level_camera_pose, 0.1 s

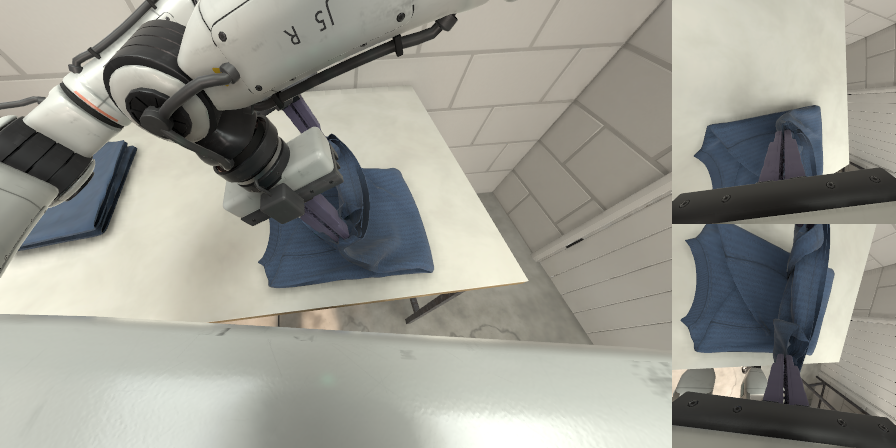R 4 312 187, 46 88 6, 87 -47 14, 3. L -32 313 407, 46 89 6, 88 -46 14, 4. Base. Head 3 57. Camera 467, 0 84 54, 100 0 0
R501578297546588506587453514003 L492578352546589506588454514004 B500500500 E500500

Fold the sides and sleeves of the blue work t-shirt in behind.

R501578297546588506587453514004 L492578352546588506587453514000 E501500
